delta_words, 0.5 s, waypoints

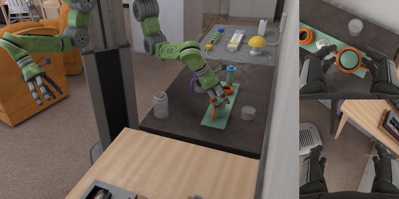R -438 528 904, 49 82 -31, 4 -37 -93, 126, tips 18 -74 147, 18 74 147, -18 74 147, -18 -74 147. L 263 603 941, 53 85 0, -1 0 -100, 61, tips 18 39 147, 18 -39 146, -18 -42 147, -18 42 147. Base. Camera 1516, -4 53 85, 100 7 0

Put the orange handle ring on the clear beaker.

R right 0 L left 53 up 67 away 4 tipaway 1 cw 13 tipleft 4t500500501i500500500m500510499r500490499 B500500500
